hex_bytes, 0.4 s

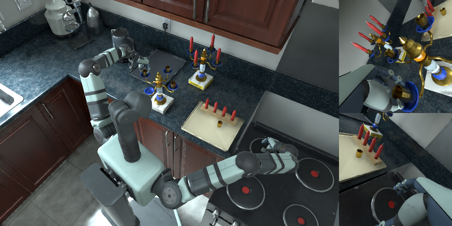R 463 1061 599, -25 97 7, 29 0 96, 74, tips 12 -4 104, 20 83 105, 5 83 105, -8 34 55. L -162 964 1085, -1 100 1, -90 -1 -44, 7, tips 0 -25 104, 24 -50 106, 5 -38 58, -8 -35 52. Base. Camera 1212, -1 78 62, 100 1 0

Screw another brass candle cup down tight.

7FF80480280080080013C8008008008008008008008008008008008008007FF804800800800DB27B78CC81884073E823800800800800800800800800800
